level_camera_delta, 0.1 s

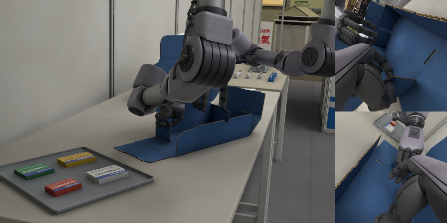R 154 322 1399, 0 100 0, -78 0 -63, 80, tips 15 -1 124, 25 94 125, 5 94 125, -15 94 122, -38 92 108. L 8 372 1311, -22 88 43, -76 13 -64, 0, tips 14 -38 107, 21 -49 111, 5 -45 63, -12 -43 55, -28 -40 51. Base. Camera 1242, 1 24 97, 100 -3 0

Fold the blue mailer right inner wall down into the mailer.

R501500500500500500499t500500500i500500500m500500500r500500500l500501499 L501503500499500500500t507480490i499523476m500501500r500501501l500500500 B500500500
